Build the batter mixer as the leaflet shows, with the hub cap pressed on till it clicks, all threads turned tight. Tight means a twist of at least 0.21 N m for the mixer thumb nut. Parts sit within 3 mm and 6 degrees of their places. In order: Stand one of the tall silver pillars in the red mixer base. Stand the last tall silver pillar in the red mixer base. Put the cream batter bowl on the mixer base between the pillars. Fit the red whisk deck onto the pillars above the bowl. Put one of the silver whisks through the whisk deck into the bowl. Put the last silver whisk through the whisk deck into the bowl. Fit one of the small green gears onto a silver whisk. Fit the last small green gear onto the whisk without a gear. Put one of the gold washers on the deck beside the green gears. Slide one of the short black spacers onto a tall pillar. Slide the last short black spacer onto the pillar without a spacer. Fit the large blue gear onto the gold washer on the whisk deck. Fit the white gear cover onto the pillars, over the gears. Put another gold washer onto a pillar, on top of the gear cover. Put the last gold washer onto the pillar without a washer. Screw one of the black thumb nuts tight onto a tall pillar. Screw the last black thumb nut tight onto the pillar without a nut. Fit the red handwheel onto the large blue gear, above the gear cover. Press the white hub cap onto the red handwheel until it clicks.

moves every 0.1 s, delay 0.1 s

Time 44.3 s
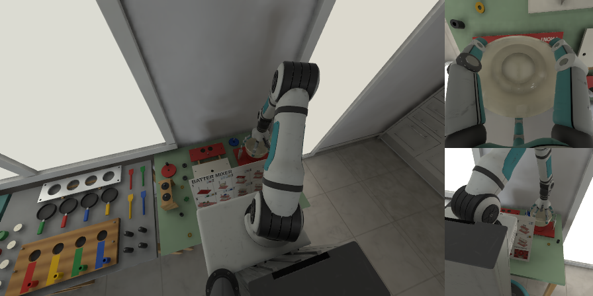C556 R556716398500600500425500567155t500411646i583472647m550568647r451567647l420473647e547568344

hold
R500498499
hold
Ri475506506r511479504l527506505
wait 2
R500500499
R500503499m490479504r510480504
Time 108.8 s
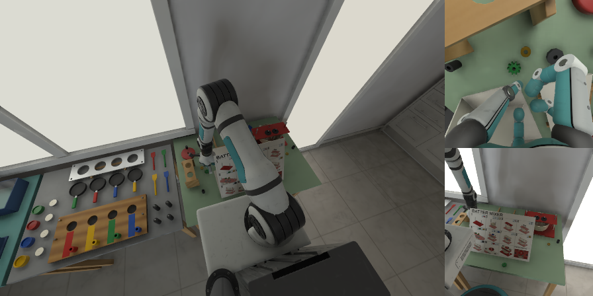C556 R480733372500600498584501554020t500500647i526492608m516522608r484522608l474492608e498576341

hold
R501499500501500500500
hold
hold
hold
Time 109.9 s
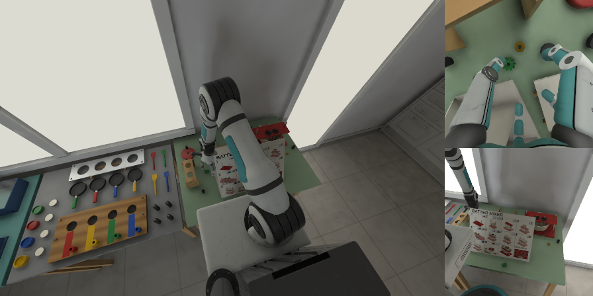C556 R481733373500600500584500554130t500428653i593470642m543559648r457559648l408470642e499575341

Ri517494489m510514498r490514498l483495490
Ri508497493m503505499r497505499l493498495
Rt500497499l495499497
Rt500499500l496499497
Rt500502500m500499500r501499500l497499497
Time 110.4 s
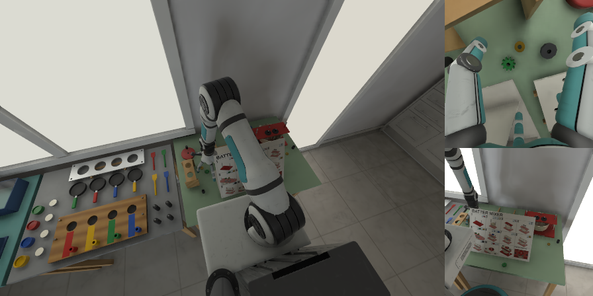C556 R481733373500600500584500554158t500410647i612463630m553573647r447573646l389464631e499575341

Rt500508500m498496500r503496500
Rt500511500m496494500r504493500
Rt500511500m494492500r505492500
Rt500509500m494492500r506492500
Rt500506500m494492500r506492500
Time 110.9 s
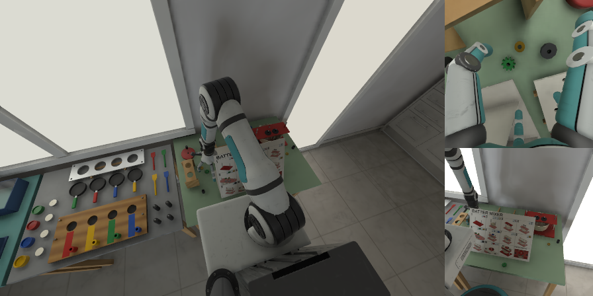C556 R481733373500600500584500554140t500424647i612463629m547564647r453564647l387463629e499575341

Rt500504500m494491500r507491500
Rt500504500m494491500r507491500
Rt500505500m494491500r507491500
Rt500507500m493492500r507491500
Rt500507500m493491500r507491500
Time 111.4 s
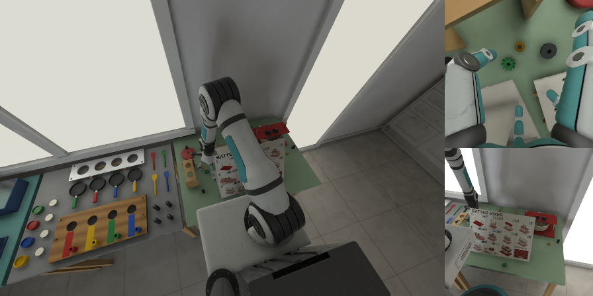C556 R481733373500600500584500554114t500432647i612463629m538551647r463551647l387463629e499575341

Rt500508500m493491500r507491500
Rt500508500m493491500r507490500
Rt500508500m493491500r507490500
Rt500508500m493491500r507490500
Rt500509500m493490500r507490500
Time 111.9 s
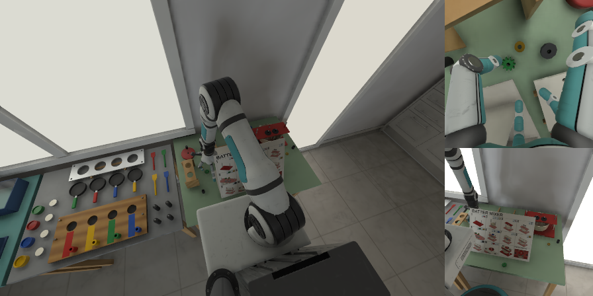C556 R481733373500600500584500554083t500444647i612463629m527538647r474537647l387463629e499575341

Rt500510500m493490500r507490500
Rt500510500m493490500r507490500
Rt500511500m493490500r506491500
Rt500511500m496495500r503495500
Rt500511499m497495499r503496499
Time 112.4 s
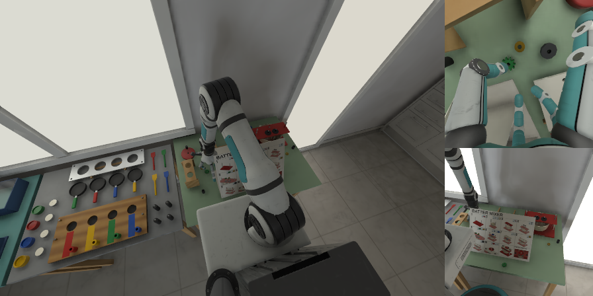C556 R481733373500600500584500554051t500460647i612463629m518525647r483524647l387463629e499575341

Rt500511499
Rt500502499l500500501
Rt500503498i498501502m496495498r503496498l502500502
Rt500501500i501500500m499500500r500500501l500500501
Rt500503501r500501501
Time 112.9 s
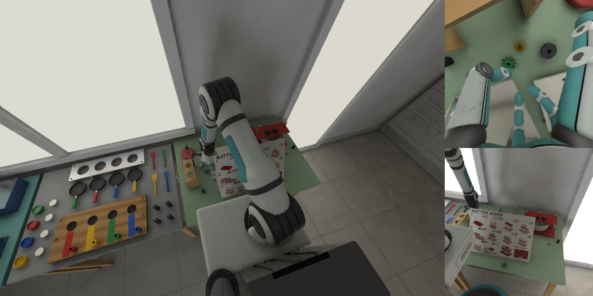C556 R481733373500600500584500554038t500469645i612464630m515520646r485520646l388463629e499575341

hold
Rt500503501
Rt500503499i500500499m498497499r502497499
Rt500501500i502499498m501500500r499501500l498499498
Rt500501500r499500500
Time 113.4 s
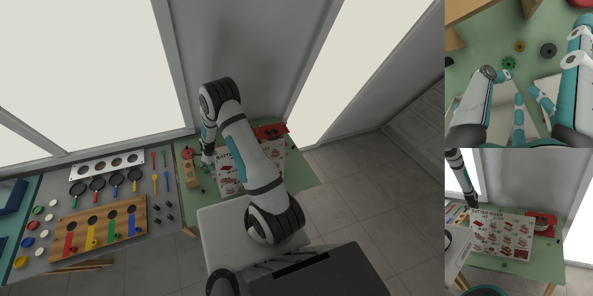C556 R481733373500600500584500554036t500473646i610464632m515521646r485521646l389464631e499575341

hold
Ri501500499
hold
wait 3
R501494499
R500486498500501500500
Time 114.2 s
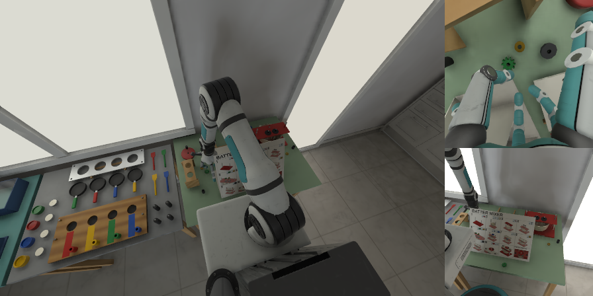C556 R481733373500600500584500554038t500473647i612464629m516522646r484521647l387463629e499575340

R496485495500502500500
R491490490500504500500
R488503487500505500500
R488516487500506500500
R492523490
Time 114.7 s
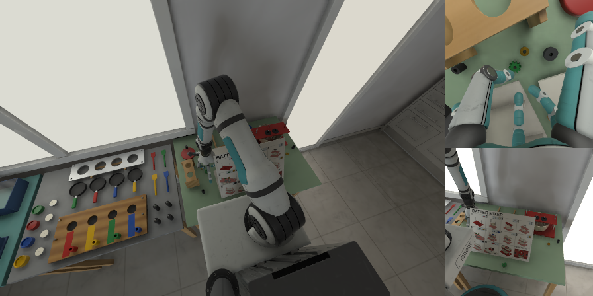C556 R476732368500600500588500547038t500473647i613464629m516522646r484521647l387463629e495574338

R497522495500502500500
R500515498
R501506499
R501501499
hold
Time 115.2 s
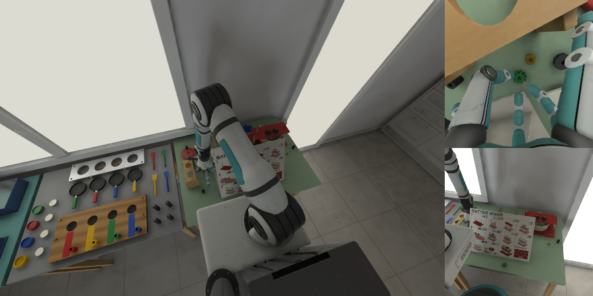C556 R475739367500600500589500546038t500473647i613464629m516522646r484521647l387463629e493580339

hold
R501504500
R501509500500500501500
R501513500
R501513501
R501509499
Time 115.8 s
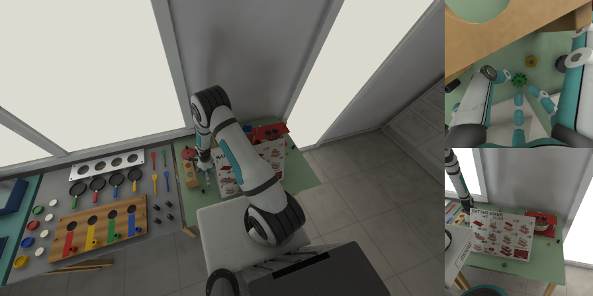C556 R474743367500600500589500546038t500473647i613464629m516522646r484521647l387463629e492584341

R501503499
hold
hold
Rt500503500m498498500r502497500
Rt500505500m497497500r503496500
Rt500505500m497497500r503496500
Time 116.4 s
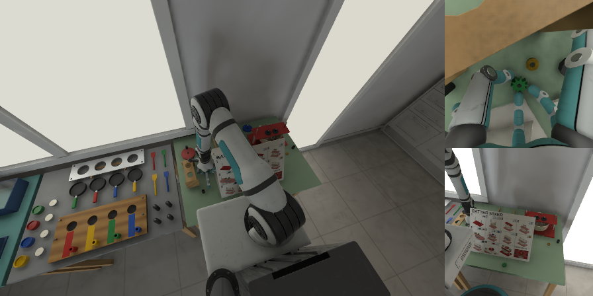C556 R474745367500600500589500546036t500474647i613464629m515521646r485520647l387463629e492585341

Rt500505500m497496500r503496500
Rt500505500m497496500r503496500
Rt500505500m497496500r503496500
Rt500500499m497496500r501499500
Rt500503498m499498498r502497498l501501501
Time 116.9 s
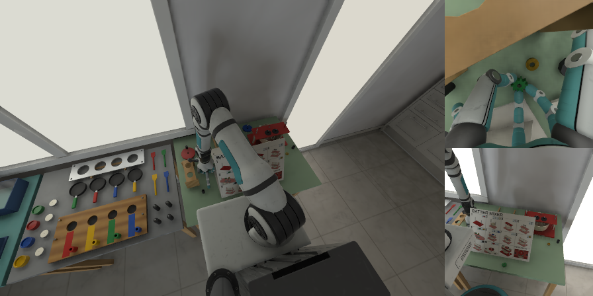C556 R474745367500600500589500546025t500480647i613464629m512517647r488516648l387463629e492585341

Rt500508496i496501503m497495497r505494496l503501503
Rt500512494i494502505m495493495r506492494l506502506
R501495500i494502505r506492495l506502505
R502486501i494502505l506502505
R504477508501499500500i494502505l506502505
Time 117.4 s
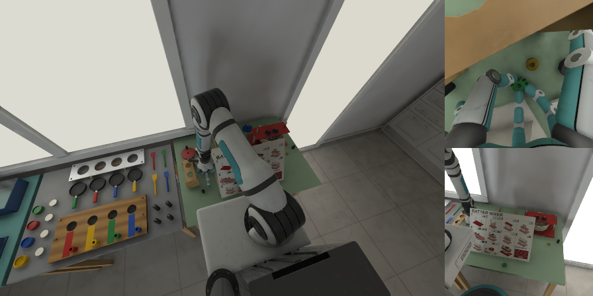C556 R475744367500600500589500546022t500481646i607465634m511516646r489515646l393465634e492583341

R508472518500496500500i494502504l506502505
R513473530500493500500i494502504l506502505
R518477541500491500500i494502504l504501503
R522480545500489500500i493502504
R524482546500488500500i493502504
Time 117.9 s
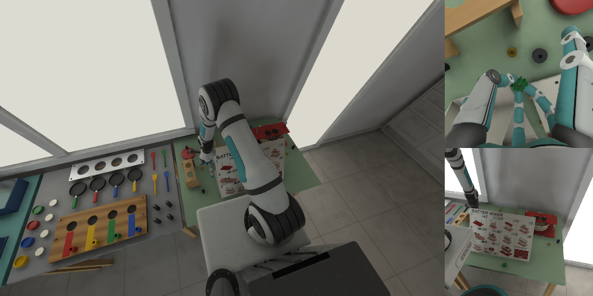C556 R480731382500600500583500555022t500481646i598468640m511516646r489515646l400467640e502576343

R526482545500487500500i494502503
R529482543500487500500i495502503
R532481541500487499500
R534481539501487499500
R537480536501487500500
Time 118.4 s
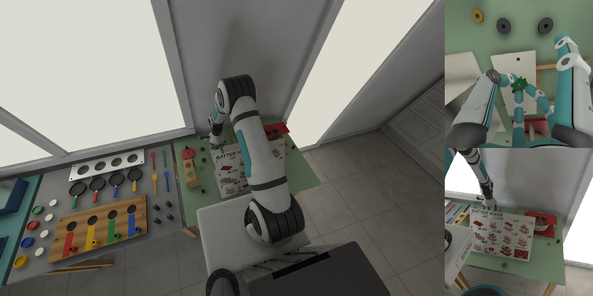C556 R495722405500600500568500574022t500481646i590471645m511516646r489515646l400467640e514577348

R539480533500486500500
R542480530500486500500
R544480527500486500500
R546480523500486500500
R547480519500486499500
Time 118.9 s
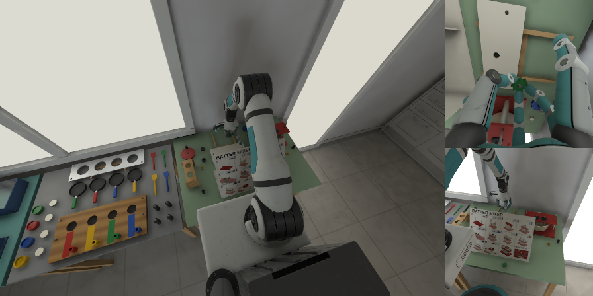C556 R517711422499600499547501589022t500481646i590471645m511516646r489515646l400467640e528577350

R549480516500486499500
R550480513500486500500
R551480508500487500500
R552481504500487500500
R552481502501487500500
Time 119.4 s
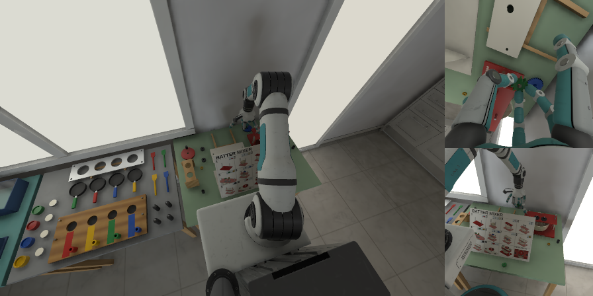C556 R543701429500600499523501597022t500481646i590471645m511516646r489515646l400467640e541575349

R552482499500488499500
R552485496500488499500
R550490494500489500500t500510495m495492495r504492496
R545497493500490500500
R536506493500492499500
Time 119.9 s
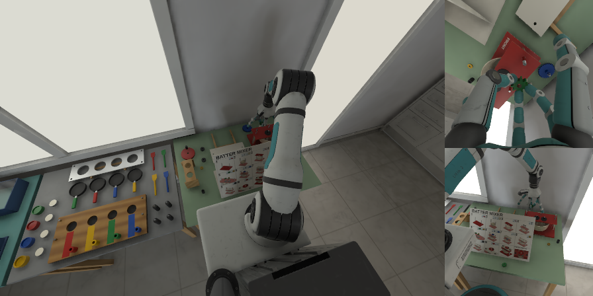C556 R570694428500600499501501600022t500481646i590471645m511516646r489515646l400467640e553573346

R524515494500495499500
R513520496500497500500
R505517497
R501508498
hold
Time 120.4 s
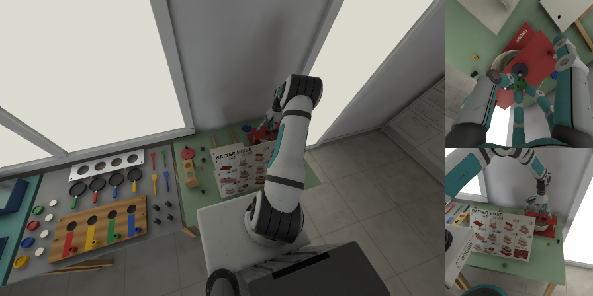C556 R579702426500600499493501600022t500481646i590471645m511516646r488515646l400467640e557578348

R499499499
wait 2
R500499499
hold
R499499498
hold
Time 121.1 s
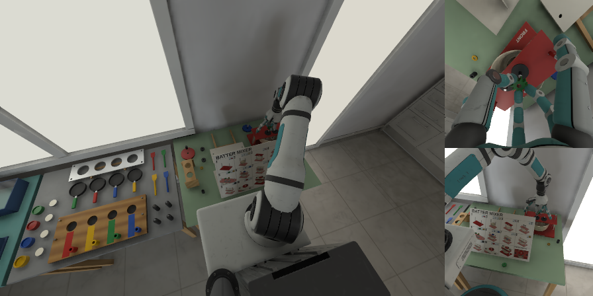C556 R579703426500600499493501600022t500481646i590471645m511516646r488515646l400467640e557578348

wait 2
R500500499
R499502499500498499500
R499504499500496499500
R499505500500496499500
R500505500500497499500
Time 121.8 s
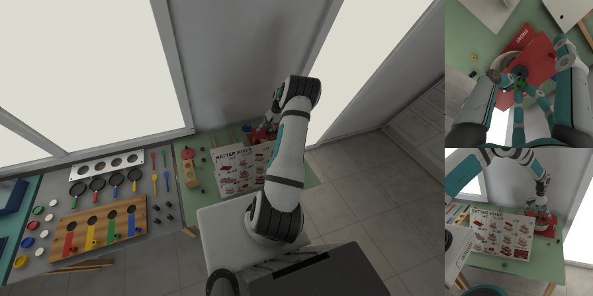C556 R579704426501600499490501599022t500481646i590471645m511516646r488515646l400467640e557579349

R499505499500497499500
R499505499
R499504499500499500500
R500504499
R500505499
